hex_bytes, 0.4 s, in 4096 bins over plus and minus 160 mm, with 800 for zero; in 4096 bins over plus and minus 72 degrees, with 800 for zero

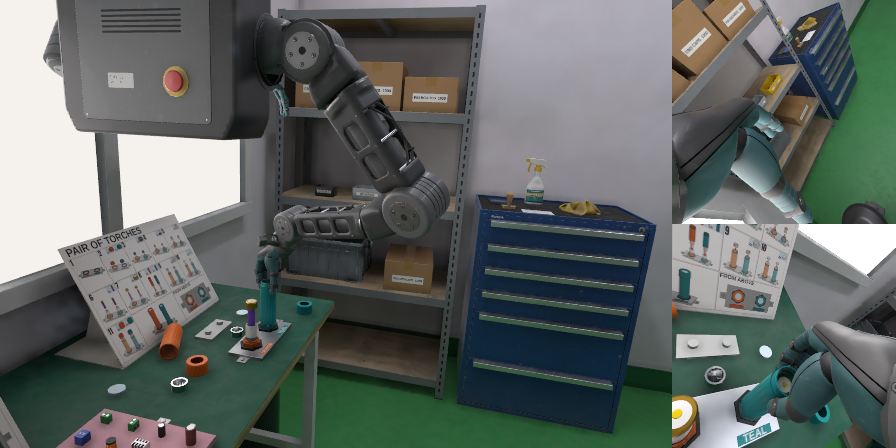R -162 435 1111, 0 100 -1, -55 0 83, 35, tips 15 21 124, 24 70 125, 6 71 125, -10 43 56. L -217 -25 1529, -1 100 0, -77 0 -64, 96, tips 15 12 123, 21 -106 124, 4 -106 125, -13 -107 122. Base. Camera 563, 1 22 97, 100 -4 0

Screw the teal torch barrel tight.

7E47F1809805807D0BC9F800800800800800800800800800800800800800800800800800800000800800800800800800800800800800800800800800800
